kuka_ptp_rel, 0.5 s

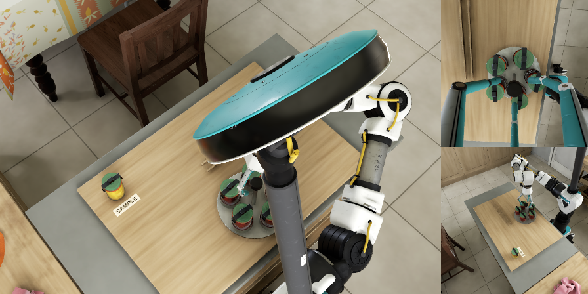R joints 148 59 -103 122 -60 99 89, 409 -193 171, -1 0 -100, -89 45 0, 69, tips 0 -41 199, 35 21 200, -35 21 199. Torso joints 147. Base. Camera 35 276 1461, 36 -32 -88, -67 -74 0

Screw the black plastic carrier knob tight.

PTP_REL {A1 5.76, A2 -2.12, A3 2.91, A4 -4.89, A5 6.78, A6 6.17, A7 0.00}
GRIP(70.1)
